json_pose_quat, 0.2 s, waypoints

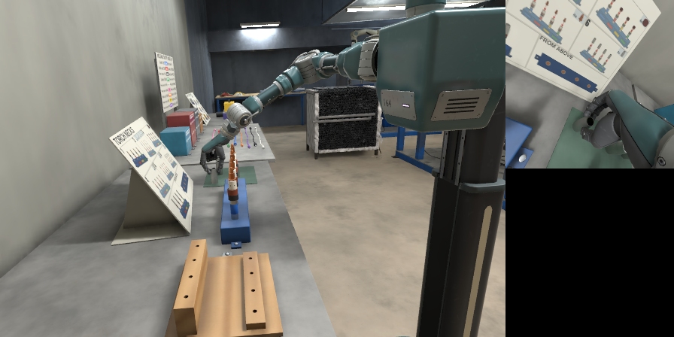R 544 -432 855, 1 0 -100, 99 -11 1, 17, tips 15 30 124, 23 63 125, 6 62 125, -10 40 62, -21 39 56. Base. Camera 471 667 1180, -6 -96 -29, -100 8 -5
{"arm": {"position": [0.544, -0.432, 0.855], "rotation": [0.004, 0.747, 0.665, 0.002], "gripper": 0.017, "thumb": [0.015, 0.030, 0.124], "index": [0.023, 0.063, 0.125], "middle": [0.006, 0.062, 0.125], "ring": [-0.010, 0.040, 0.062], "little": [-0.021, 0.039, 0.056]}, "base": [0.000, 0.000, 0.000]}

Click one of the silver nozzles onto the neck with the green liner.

{"arm": {"position": [0.541, -0.427, 0.883], "rotation": [0.005, 0.747, 0.665, 0.003], "gripper": 0.002, "thumb": [0.015, 0.039, 0.122], "index": [0.023, 0.060, 0.124], "middle": [0.006, 0.057, 0.123], "ring": [-0.010, 0.040, 0.059], "little": [-0.021, 0.039, 0.055]}}
